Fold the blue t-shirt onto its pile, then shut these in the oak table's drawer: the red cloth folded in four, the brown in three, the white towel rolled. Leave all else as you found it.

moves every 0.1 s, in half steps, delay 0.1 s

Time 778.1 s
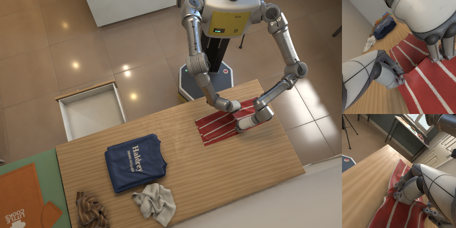C570 R605900399500600499595500533001t516537634i525554636m506555636r488554632e536783419 L616900368500600500594500533000t517460634i527445636m507444636r489449632e695843442

R498448502t503524491 L498448500t502478492
R498448504t503524491 L500446502t502478491
R500450504t503524491 L500448502t502478491
R500450502t503525491 L498448502t502478491
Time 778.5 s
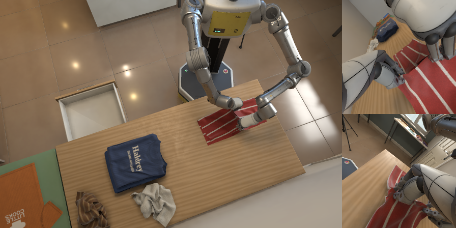C570 R605889399500600499595500533002t516536635i525553635m506555636r488553632e535773420 L616889368500600500594500533000t517460634i527445636m507444636r489449632e697838440

R498450502t503524491 L498446500t502478492
R496450503t503524491 L500446502t502478492
R498462504t503525491m500492496 L500460502t502478492e501474488
R498480504t503525491 L498478502t502477492
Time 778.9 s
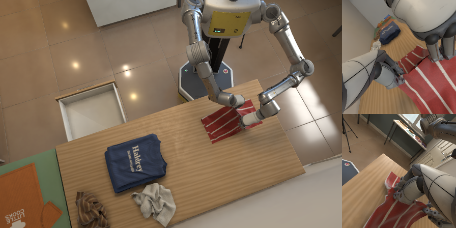C570 R605878399500600499595500533002t516536635i525553635m506555636r488553632e535763423 L616878368500600500594500533000t517460634i527445636m507444636r489449632e699833439

Rt503525491 Lt502477491
Rt503525491 Lt502477491
R498500502t503525491 Lt502477491i495514495
Rt503525491i496487494 Lt502477491
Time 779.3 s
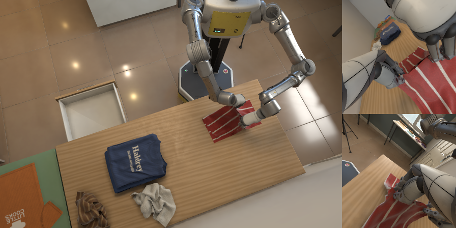C570 R605877399500600500595500533001t516536635i525553635m507555636r488553632e535761423 L616877367500600500594500533000t517460634i527445636m507444636r489449632e699831438

Rt503525491 Lt502477491
Rt503525491 Lt502477491i496515494m498509496
Rt503524491 Lt503477491
Rt503524491 Lt503477491
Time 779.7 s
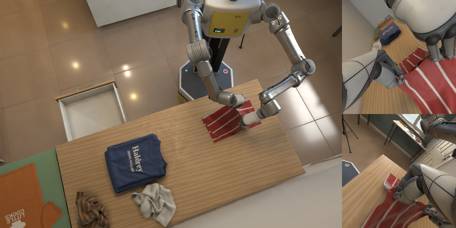C570 R605877400500600500595500533001t516537635i521554635m506554635r488553632e535762423 L616877368500600500594500533000t517461635i524445636m506445636r489449632e699831438

Rt503524491 Lt503477491m500508496
Rt503524491 Lt503476491
Rt503524491 Lt503476491
R498492504t503524491 L498492502t503476491
R498472504t503524491 L498472502t503476491
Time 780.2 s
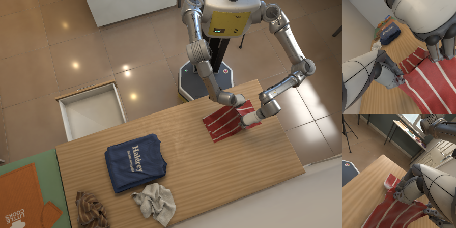C570 R605877399500600500595500533001t516537635i521554635m506554635r488553632e535762423 L616877368500600500594500533000t517461635i523445636m507445636r489449632e699831438

R498452502t503524491 L500452502t503476491
R498444504t503524491e491472511 L500444502t503476491
R497446506t503524491e483478508 L498444504t503476491
R498446504t503524491e485480508 L496444502t503476491
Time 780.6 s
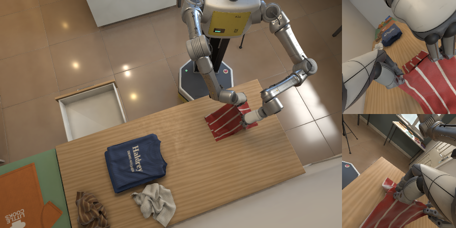C570 R605868399500600499595500533001t516536635i521554635m506554635r488553632e533755426 L616869367500600500594500533000t517461635i523445636m507445636r489449632e700827437

R498446502t503524491e487480509 L498444500t503476491
R498446502t503524491e489478511 L500444502t503476491
R500446504t503524491e493476511 L500442502t503476491
R498446504t503524491e491478511 L498444502t503476491
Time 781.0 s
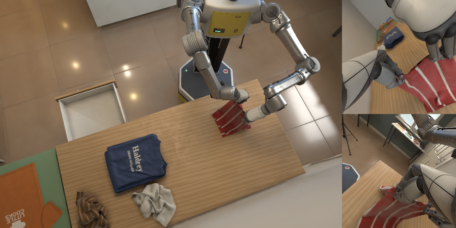C570 R605857399500600499595500533001t516537635i521554635m506554635r488553632e530749428 L616857367500600500594500533000t517461635i523445636m507445636r489449632e701821435

R498446504t503524491e489482511 L498444502t503476491
R498446504t503524491e487486510 L498444502t503476491
R498454502t503524491e487490507 L498450502t503476491
R498472504t503524491 L498470502t503476491
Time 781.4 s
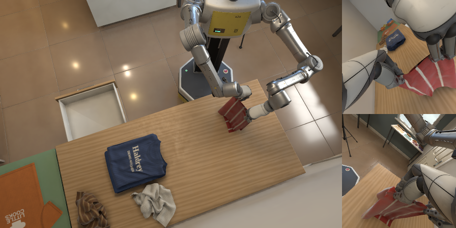C570 R605845399500600499595500533001t516536635i521554635m506554635r488553632e526744432 L616845367500600500594500533000t517461635i523445636m507445636r489449632e701815433

Rt503524491 Lt503476491
Rt503524491 Lt503476491
R498500502t503524491 Lt503476491
Rt503524491 Lt503476491
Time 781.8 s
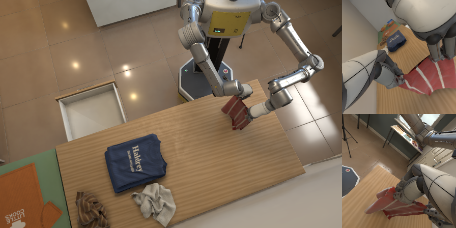C570 R605842400500600500594500533001t516536635i521554635m506554635r488553632e525742432 L616842367500600500594500533000t517461635i523445636m507445636r489449632e701813433

Rt503524491 Lt503476491
Rt503524491 Lt503476491
Rt503524491 Lt503476491
Rt503524491 Lt503476491
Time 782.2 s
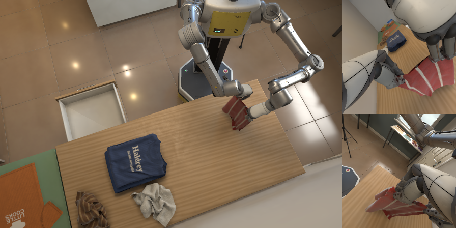C570 R605842399500600500594500533001t516536635i521554635m506554635r488553632e525742432 L616842367500600500594500533000t517461635i523445636m507445636r489449632e701813433

Rt503524491 Lt503476491
Rt503524491 Lt503476491
Rt503524491 Lt503476491
Rt503524491 Lt503476491
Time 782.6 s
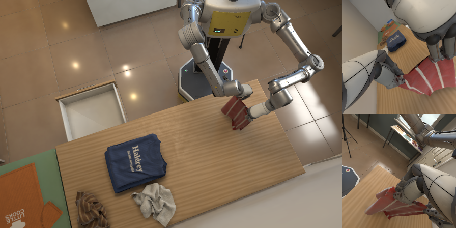C570 R605842399500600500594500533001t516536635i521554635m506554635r488553632e525742432 L616842367500600500594500533000t517461635i523445636m507445636r489449632e701813433

Rt503524491 Lt503476491
Rt503524491 Lt503476491
Rt503524491 Lt503476491
Rt503524491 Lt503476491
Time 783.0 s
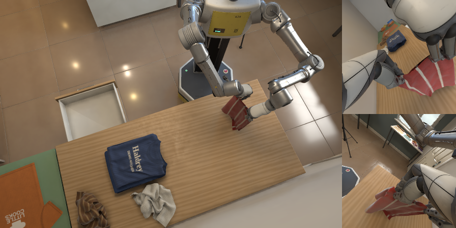C570 R605842399500600500594500533001t516536635i521554635m506554635r488553632e525742432 L616842367500600500594500533000t517461635i523445636m507445636r489449632e701813433

Rt503524491 Lt503476491 B500499500
Rt503524491 Lt503476491 B499495500
Rt503524491 Lt503476491 B498488500
Rt503524491 Lt503476491 B497482500
